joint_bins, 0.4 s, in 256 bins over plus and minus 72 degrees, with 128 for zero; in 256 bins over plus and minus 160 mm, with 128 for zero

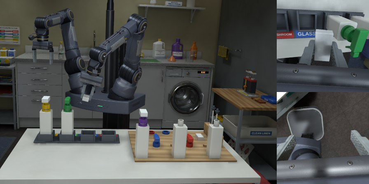R joints -2 -10 6 111 -19 83 11, 307 -259 356, 0 0 -100, 0 -100 0, 110. L joints -7 24 0 99 -10 51 40, 486 158 234, 12 -22 -97, 46 -85 25, 30. Torso joints 577. Base. Camera 1867 1034 635, -90 -38 -22, -40 91 5

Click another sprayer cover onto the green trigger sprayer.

128 128 128 128 128 128 128 255 116 141 130 109 127 136 141 2 128 128 128 128
